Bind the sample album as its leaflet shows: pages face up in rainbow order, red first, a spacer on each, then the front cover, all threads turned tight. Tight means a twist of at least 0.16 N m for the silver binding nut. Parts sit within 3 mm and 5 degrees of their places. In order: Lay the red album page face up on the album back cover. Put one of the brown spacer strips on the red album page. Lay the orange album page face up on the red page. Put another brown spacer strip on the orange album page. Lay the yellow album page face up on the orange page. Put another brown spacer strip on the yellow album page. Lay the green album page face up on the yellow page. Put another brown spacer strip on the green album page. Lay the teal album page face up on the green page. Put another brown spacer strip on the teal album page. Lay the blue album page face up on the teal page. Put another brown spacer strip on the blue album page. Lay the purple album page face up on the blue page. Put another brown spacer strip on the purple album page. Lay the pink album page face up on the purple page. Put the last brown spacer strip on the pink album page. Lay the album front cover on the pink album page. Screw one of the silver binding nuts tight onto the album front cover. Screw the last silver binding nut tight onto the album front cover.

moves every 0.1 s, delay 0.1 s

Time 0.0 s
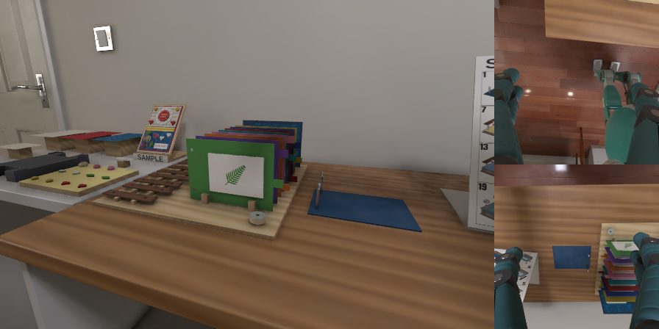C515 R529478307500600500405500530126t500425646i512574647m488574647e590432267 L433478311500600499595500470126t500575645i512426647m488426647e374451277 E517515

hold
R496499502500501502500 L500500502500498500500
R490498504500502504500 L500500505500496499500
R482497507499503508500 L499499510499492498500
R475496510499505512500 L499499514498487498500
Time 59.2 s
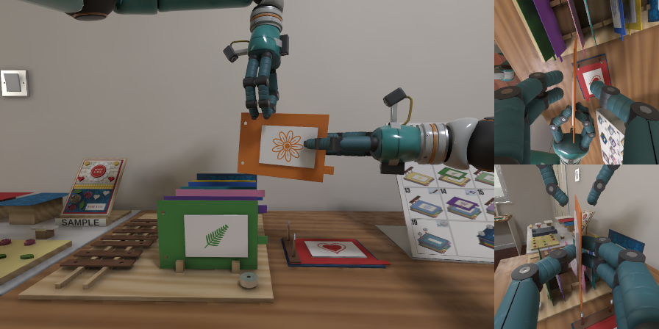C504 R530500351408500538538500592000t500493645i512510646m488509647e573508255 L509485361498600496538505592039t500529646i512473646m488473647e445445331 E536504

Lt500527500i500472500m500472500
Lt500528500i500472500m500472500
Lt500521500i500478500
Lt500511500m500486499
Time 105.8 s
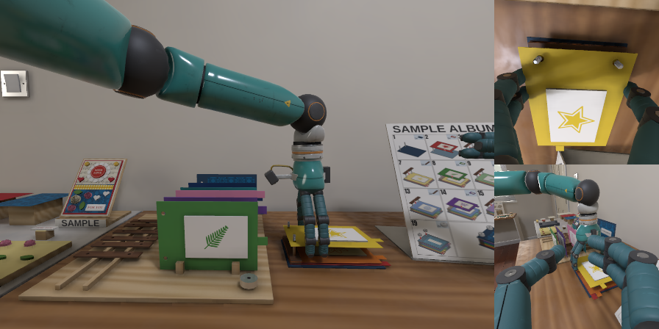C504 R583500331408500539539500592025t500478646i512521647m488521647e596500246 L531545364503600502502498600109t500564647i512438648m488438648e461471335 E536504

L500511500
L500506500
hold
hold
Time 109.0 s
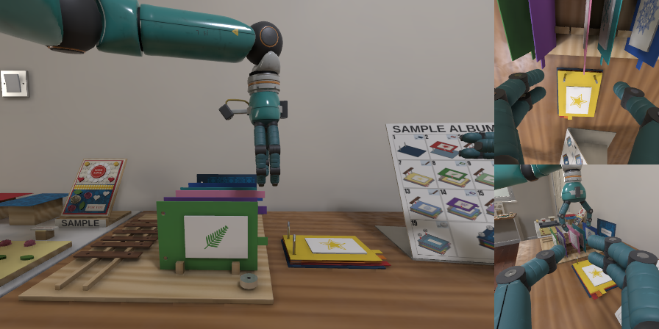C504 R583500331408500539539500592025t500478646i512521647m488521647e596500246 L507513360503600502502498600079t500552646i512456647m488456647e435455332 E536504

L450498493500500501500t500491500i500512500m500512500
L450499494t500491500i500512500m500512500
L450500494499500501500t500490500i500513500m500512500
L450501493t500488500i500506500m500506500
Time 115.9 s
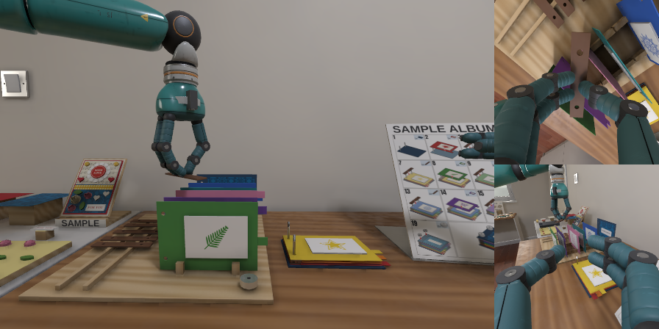C504 R583501331408500539539500592025t500478646i512521647m488521647e596499246 L475511357499600500575501566003t500511644i512490645m488490646e409452321 E536504

L553500509500519499500
L553500509501519500500e548503517
L552502508501518500500e548503514
L550504508500518499500e547505510
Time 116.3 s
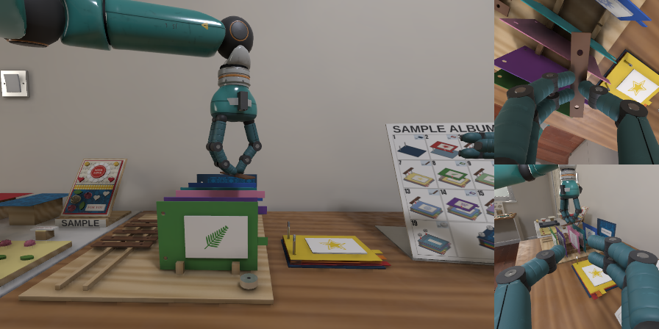C504 R583500331408500539539500592025t500478646i512521647m488521647e596500246 L498511361499600500591501543003t500511644i512490645m488490646e429455331 E536504

L540514507500518499500
L528527505501519500500
L515538503501518500500
L505544501501517499500
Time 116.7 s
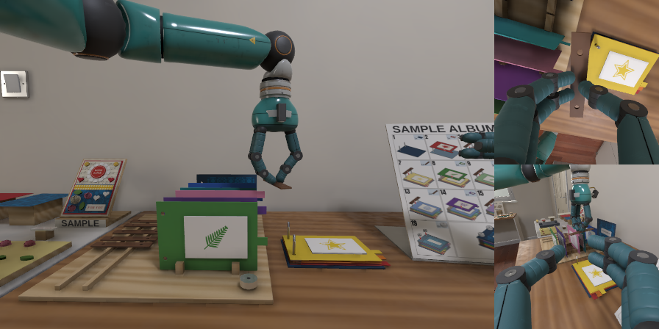C504 R583501331408500539539500592025t500478646i512521647m488521647e596500246 L516518364499600500599501516003t500511644i512490645m488490646e447459334 E536504

L500539501500513499500
L499527500500507500500
R500500500 L500513500
hold
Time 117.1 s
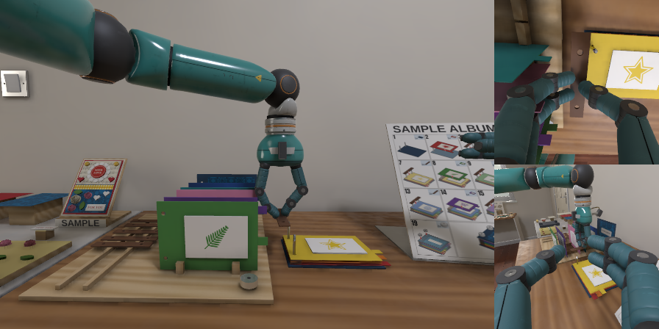C504 R583500331408500539539500592025t500478646i512521647m488521647e596500246 L517534364499600500600501496003t500511644i512490645m488490646e448467335 E536504

hold
L506502499501500501500
L512504498501501502500
L513505498
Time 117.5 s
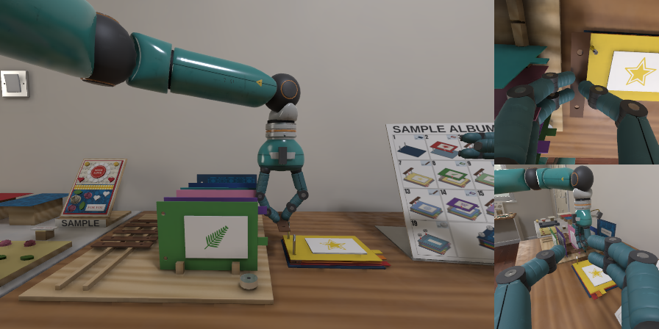C504 R582500331408500539539500592025t500478646i512521647m488521647e596500246 L518535364499600500600501496003t500511644i512490645m488490646e449467335 E536504

L510506499500500501500
L505507499500500501500
L501507500
L500506500
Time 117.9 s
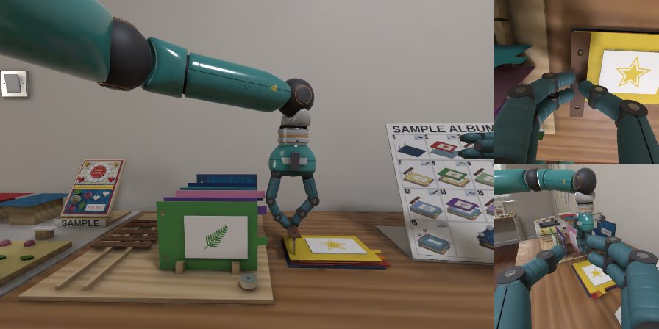C504 R583501331408500539539500592025t500478646i512521647m488521647e596500246 L522538364497600501600503495003t500511644i512490645m488490646e455469335 E536504

L500506500
L500506500
L500506500
hold
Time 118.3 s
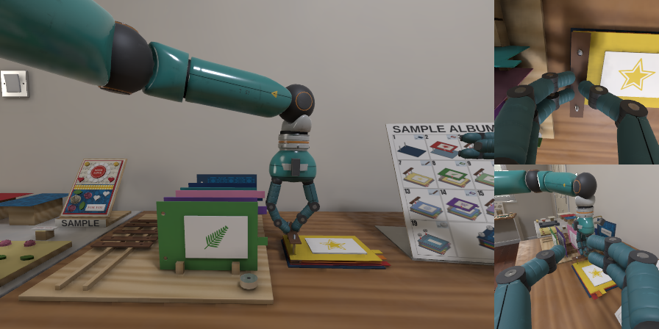C504 R583501331408500539539500592025t500478646i512521647m488521647e596500246 L522540364497600501600503495003t500511644i512490645m488490646e455470335 E536504

hold
L500500500
hold
L500501500
L500506501
L500512500
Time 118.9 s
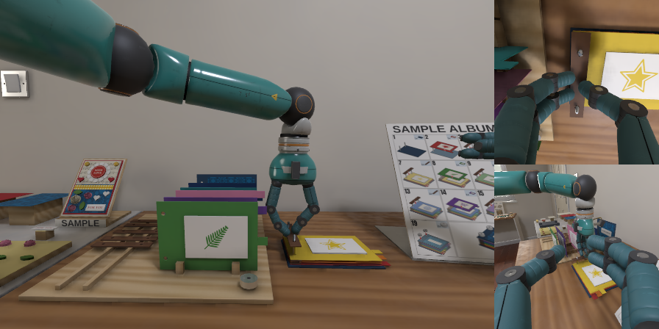C504 R583501331408500539539500592025t500478646i512521647m488521647e596500246 L522541364497600501600503495003t500511644i512490645m488490646e455471335 E536504

L500513500
L500511500
L500507500
hold
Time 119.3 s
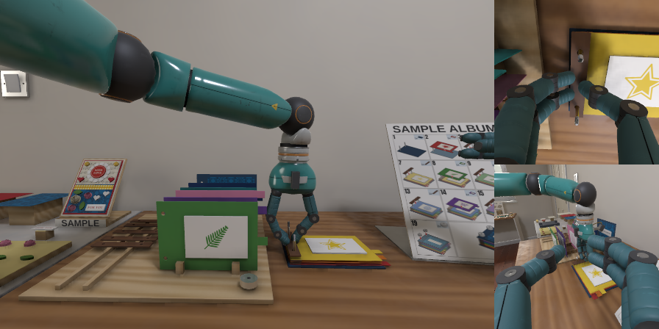C504 R583501331408500539539500592025t500478646i512521647m488521647e596500246 L522546364497600501600503495003t500511644i512490645m488490646e455473335 E536504

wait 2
Lt500488494i500508496m500510495
L500499500t500497499i500501499m500502499
L500492500t500504501i500496501m500496501
L500483500t500505502i500495502m500495501
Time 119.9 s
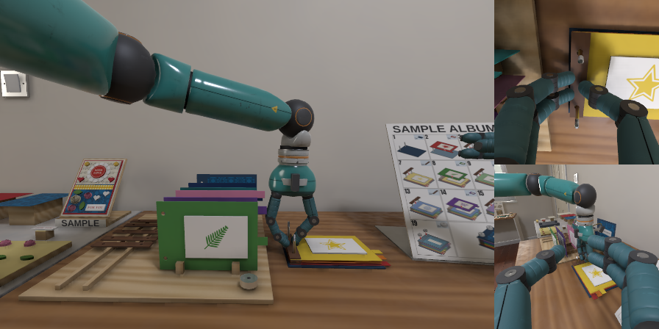C504 R583501331408500539539500592025t500478646i512521647m488521647e596500246 L522545364497600501600503495004t500511644i512490645m488490646e455472335 E536504

L500471500500498500500m500495501
L499463500500496500500i500498501
L499464500500490500500t500501500m500499500e498480499
L499471499500484500500
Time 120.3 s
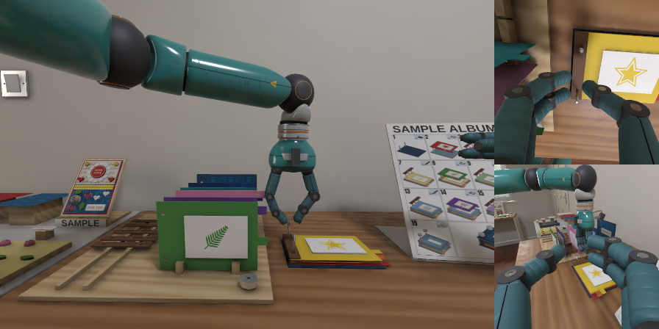C504 R583501331408500539539500592025t500478646i512521647m488521647e596500246 L522533364497600501600503500013t500515646i512486647m488486647e454468335 E536504

L497475498500482500500
L495477497500482500500
L493480497500482500500
L490481496500481500500
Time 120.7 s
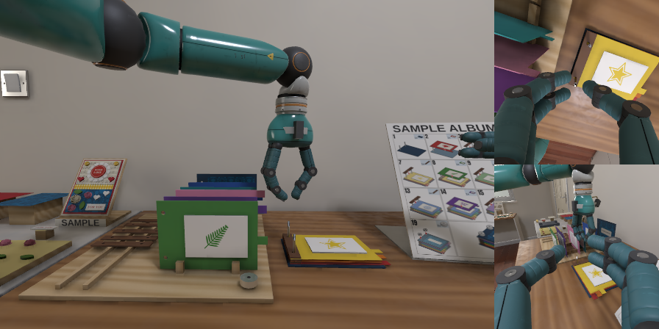C504 R583500331408500539539500592025t500478646i512521647m488521647e596500246 L520522363497600501596503527013t500516646i512486647m488486647e452461335 E536504

L488484494500481500500
L485487492500482500500
L482489491500482499500
L480490491500481499500
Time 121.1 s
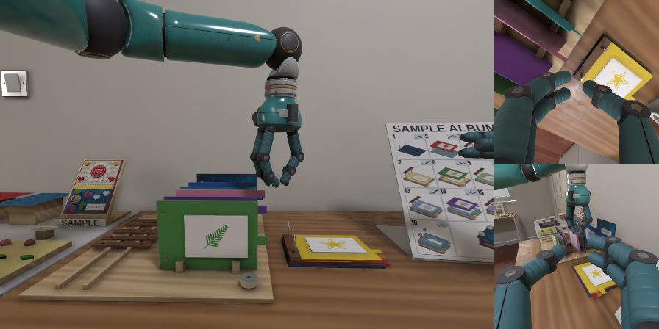C504 R583500331408500539539500592025t500478646i512521647m488521647e596500246 L515515360498600500585502553013t500516646i512486647m488486647e446457334 E536504

L477493489499482500500
L475496488499482500500
L473498487500482500500
R499500501 L472499487500482500500
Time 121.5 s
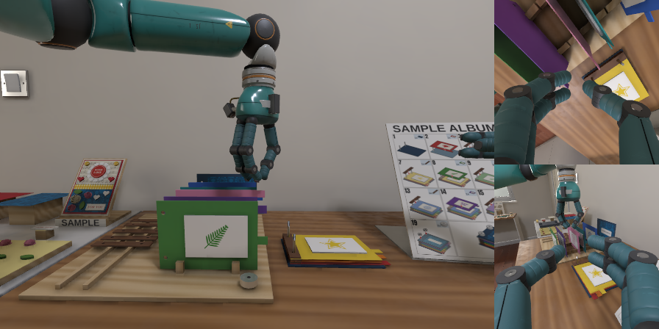C504 R583500331408500539539500592025t500478646i512521647m488521647e596500246 L504513355499600500567501575013t500516646i512486647m488486647e435455332 E536504

R493500503 L472500487500481500500
R485500506 L473500487500481500500e471492488
R474500510 L473500487499482500500
R466499514e489512503 L473500487499482500500
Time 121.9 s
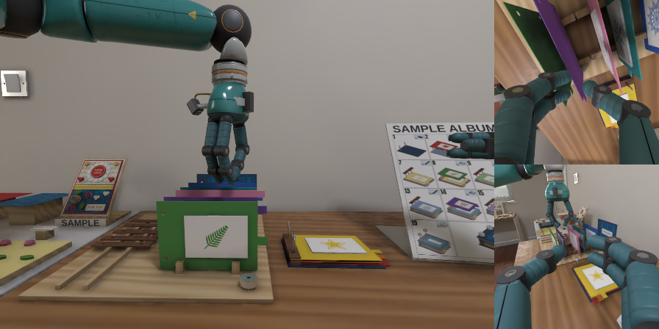C504 R578500333408500539539500592025t500478646i512521647m488521647e595501246 L492513349499600500543500590013t500516646i512486647m488486647e422453328 E536504

R461500516e487512505 L472501487500482500500
R460500517e485510507 L473500487500482499500
R460500516 L476503488500482499500
R462500516 L481506491500484500500
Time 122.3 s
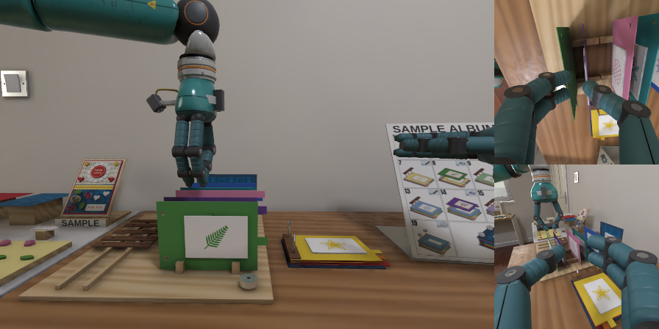C504 R561501340408500539539500592025t500478646i512521647m488521647e589506248 L480513343500600500516500599013t500516646i512486647m488486647e410451321 E536504

R471500512 L489510495500489500500
R481500508 L497512498499495500500
R492500504 L500507500
hold
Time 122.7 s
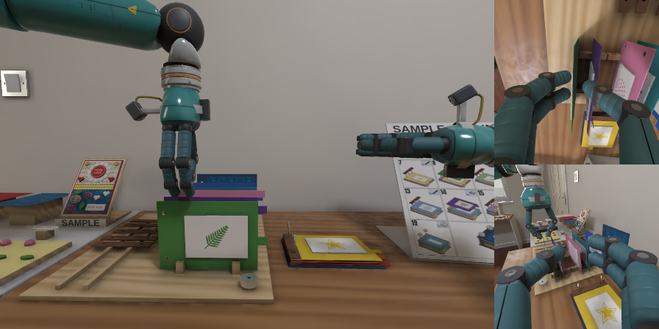C504 R550500345408500539539500592025t500478646i512521647m488521647e583508251 L476517341500600500502500600013t500516646i512486647m488486647e405451318 E536504

R500500500
hold
L500501500
L500506499
L500511497
L500512497
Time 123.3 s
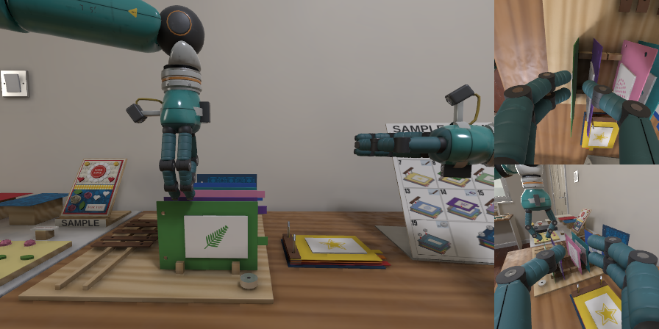C504 R549500345408500539539500592025t500478646i512521647m488521647e582508251 L476519341500600500503500600013t500516646i512486647m488486647e405452318 E536504

L500511499
L500507500
L500503500
hold
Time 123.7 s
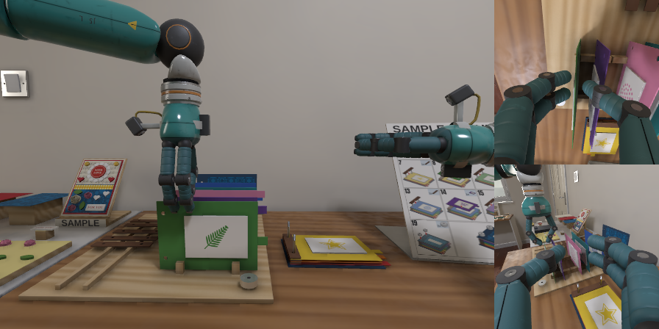C504 R549500345408500539539500592025t500478646i512521647m488521647e582508251 L476523340500600499503500600013t500516646i512486647m488486647e405452318 E536504

hold
Lt500495500i500505500m500504500
Li500506500m500505500
Lt500495500i500506499m500505500
Lt500495500i500507499m500505500
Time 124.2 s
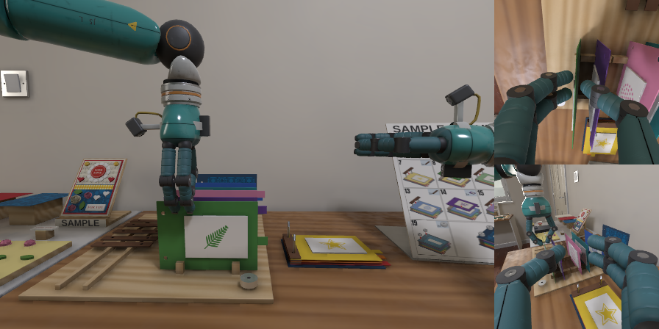C504 R549500345408500539539500592025t500478646i512521647m488521647e582508251 L476523340500600500503500600007t500512646i512489647m488488647e405452318 E536504

L500499500t500495500m500505500
L500493500t500495500m500505500
L500487500t500495497i500503498m500503498
L499479500t500491494i500507496m500506496
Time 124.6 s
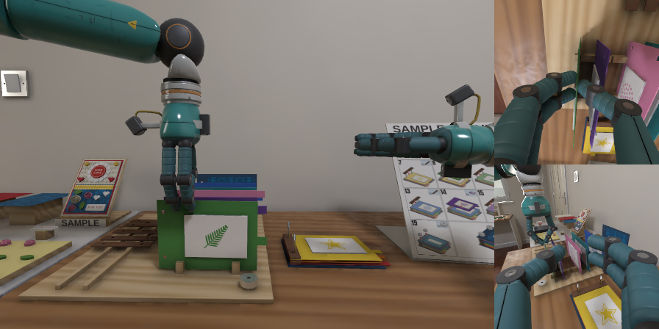C504 R549500345408500539539500592025t500478646i512521647m488521647e582508251 L476521340500600500503500600000t500509647i512493647m488493647e405452318 E536504

L500471499t500488493i500510495m500509495
L500461499i500509496
L500454499
L500450499
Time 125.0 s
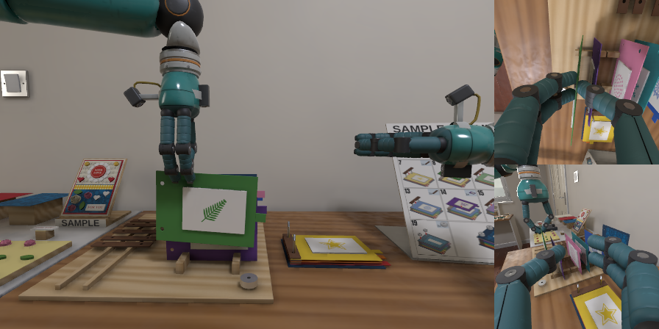C504 R550500345408500539539500592025t500478646i512521647m488521647e582508251 L476506340500600500503500600000t500507645i512494646m488493646e404449317 E536504

L501451500
L506460503499504501500e513491506
L514471508499508501500e521490510
L526485516499511501500e530495516
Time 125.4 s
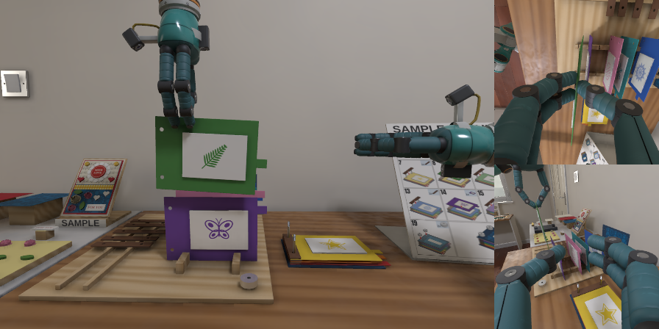C504 R549500345408500539539500592025t500478646i512521647m488521647e582508251 L478487341500600499507501600000t500507645i512494646m488493646e410445319 E536504

L536496523499512500500e539499520
L542502526499512500500
R499500500 L543502526499512500500
R495500502 L541502525499511500500
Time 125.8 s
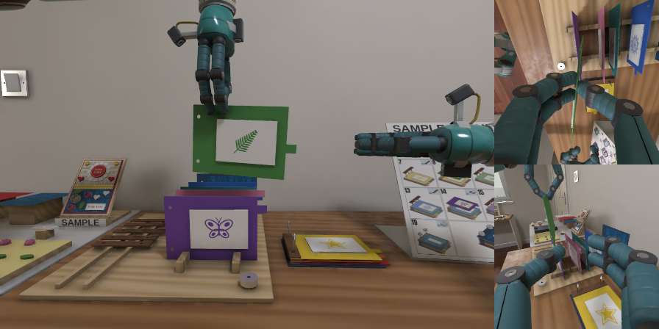C504 R550500345408500539539500592025t500478646i512521647m488521647e582508251 L491485350499600498522503598000t500507645i512494646m488493646e423445326 E536504

R489500505 L537502523499510500500
R479499509 L527503518500508500500
R471500512 L517502511500505500500
R469500512 L508501505
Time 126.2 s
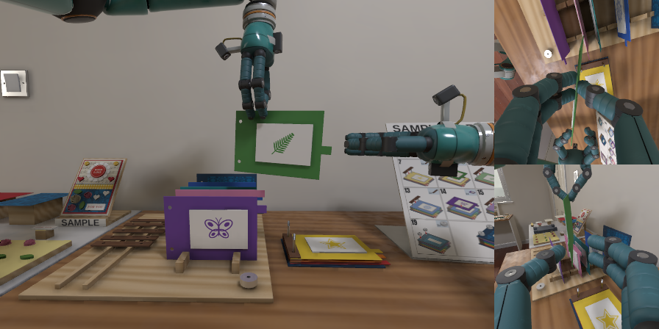C504 R544500347408500539539500592025t500478646i512521647m488521647e579508253 L507485359498600496537505593000t500507645i512494646m488493646e442446331 E536504

R472499511
R479500508
R486500506
R494500503
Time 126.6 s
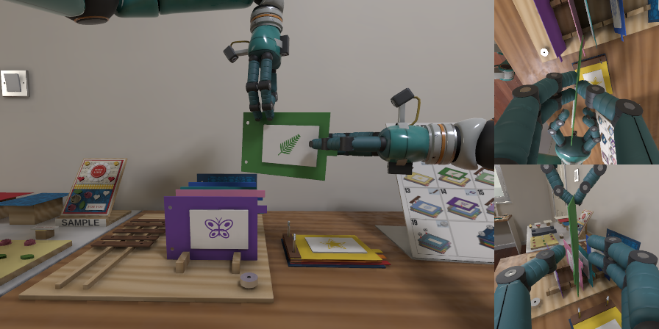C504 R533500352408500539539500592025t500478646i512521647m488521647e573506256 L509486361498600496538505592000t500507645i512494646m488493646e445446331 E536504

hold
hold
R500500500
Rt500505500i500496500m500495500
Ri500495500m500494500
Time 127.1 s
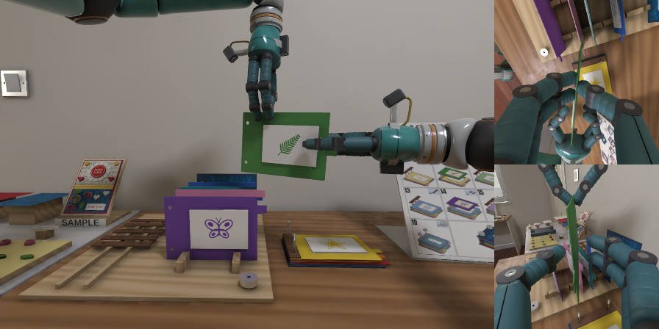C504 R531500352408500539539500592025t500478646i512521647m488521647e572506257 L509486361498600496538505592000t500507645i512494646m488493646e445446331 E536504

Rt500505500i500495500m500494500
Rt500505500i500495500m500494500
Rt500505500i500495500m500494500
Rt500505500i500495500m500494499
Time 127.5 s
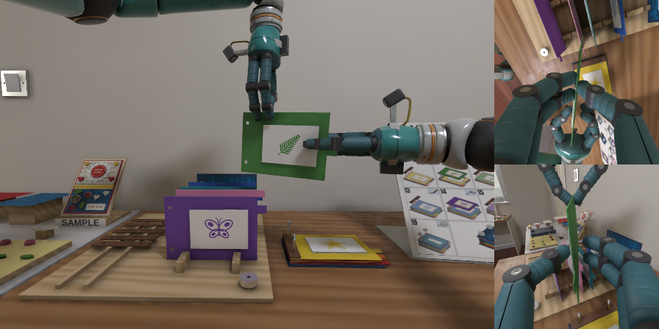C504 R531500352408500539539500592012t500485646i512515647m488514647e572506257 L509486361498600496538505592000t500507645i512494646m488493646e445446331 E536504

Rt500505500i500495500m500494499
Rt500505500i500495500m500494500
Rt500501500i500495500m500495500 L500500500500501500500
Ri500495500m500500499
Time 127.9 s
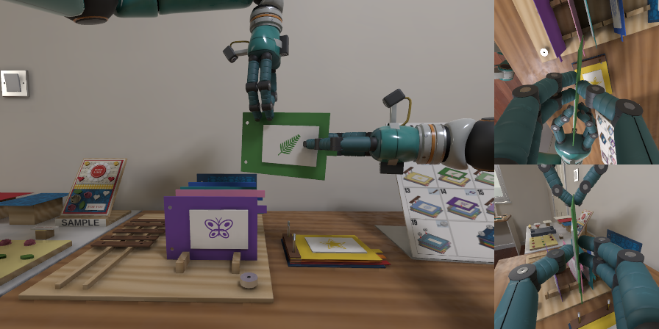C504 R531500352408500539539500592002t500489646i512509647m488509647e572506257 L509486361498600496538504592000t500507645i512494646m488494646e445446331 E536504

Rt500505498i500498499m500497498
Rt500511495i500496497m500494497
Rt500515493i500493496m500490496
Ri500492496m500489496
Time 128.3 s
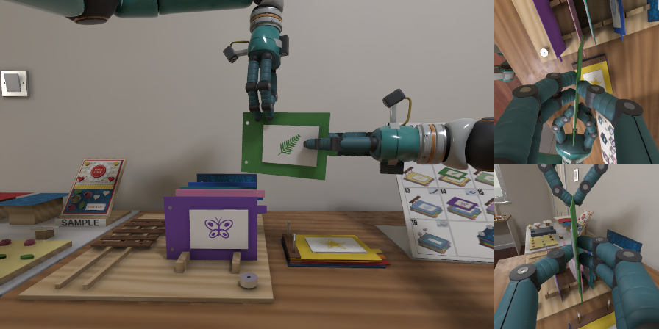C504 R531500352408500539539500592000t500490646i512508646m488508647e572506257 L509486361498600496539504592000t500508645i512494646m488494646e445446331 E536504

Ri500491496
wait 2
Lt500494497i500505498m500504498
Lt500499500i500501500m500501500
L500499500t500502500i500499500m500498500
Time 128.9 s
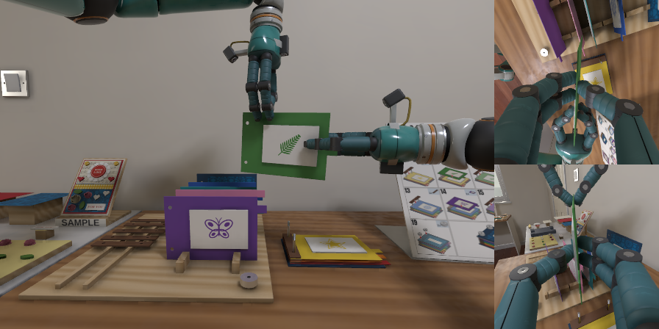C504 R531500352408500539539500592000t500491645i512507646m488508647e572506257 L509486361498600496539505592000t500508645i512494646m488494646e445446331 E536504

Lt500503500i500497500m500497500
Lt500503500i500496500m500496500
Lt500507500i500491500m500492500
Lt500515500i500484500m500484500
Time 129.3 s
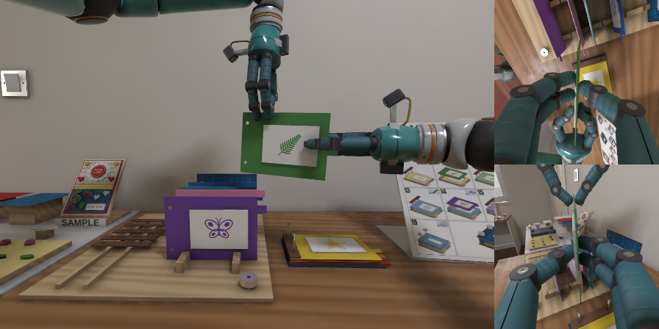C504 R531500352408500539539500592000t500491645i512507646m488507647e572506257 L509485361498600496539505592003t500511645i512491646m488491646e445446331 E536504

Lt500522500i500478500m500477500
Lt500526500i500474500m500473500
Lt500527500i500472500m500472500
Lt500527500i500472500m500472500
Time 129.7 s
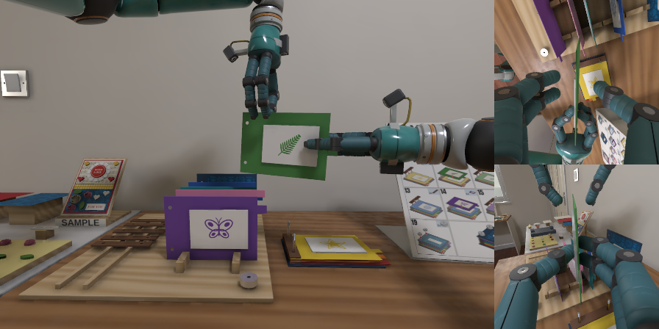C504 R531500352408500539539500592000t500491645i512507646m488507647e572506257 L509485361498600496539505592056t500537646i512465647m488464646e445446331 E536504

Lt500528500i500474500m500475500
Lt500520500i500478499m500481500
Li500486500m500486500
Lt500507499i500493499
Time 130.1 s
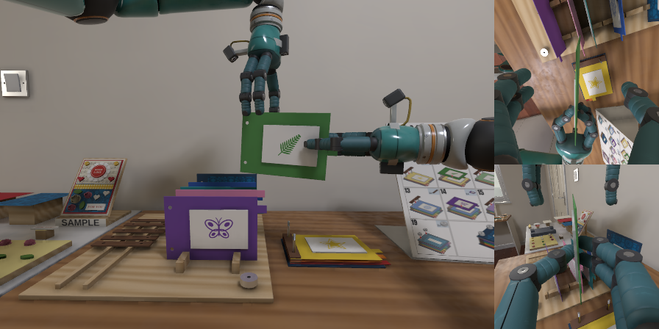C504 R531500352408500539539500592000t500491645i512507646m488507647e572506257 L509485361498600496539505592118t500568646i512433647m488434647e445446331 E536504

hold
Lt500502500m500499500
hold
hold
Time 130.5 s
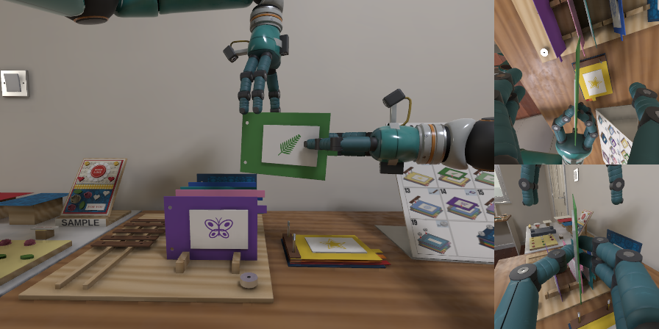C504 R531500352408500539539500592000t500491645i512507646m488507647e572506257 L509485361498600496539505592126t500573646i512429646m488429647e445446331 E536504

hold
L500497500
L500491500
L500487500
L500487500501501499500
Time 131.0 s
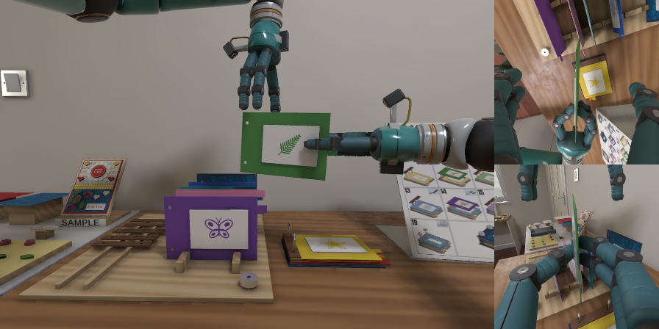C504 R531500352408500539539500592000t500491645i512507646m488507647e572506257 L509482361498600496539504592126t500573646i512429646m488428647e446445331 E536504

R500500500494500503500 L500491500
R500500500483500508500 L499495500502502499500
R500500500471500512500 L500498500502503499500
R500500500461499516500 L500499500502503499500
